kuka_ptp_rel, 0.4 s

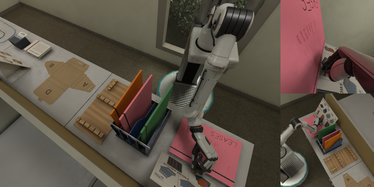R joints 7 57 100 -22 -58 -26, 813 15 52, 77 -21 -60, 40 90 19, 0, tips 21 59 176, 33 73 178, 9 73 178, -14 59 85, -31 57 78. Torso joints 564. Base. Camera 897 -220 874, -47 -17 -86, -26 97 -5

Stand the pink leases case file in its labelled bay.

PTP_REL {A1 -0.29, A2 -0.87, A3 4.98, A4 3.51, A5 -3.91, A6 -2.06}
GRIP(0.3)
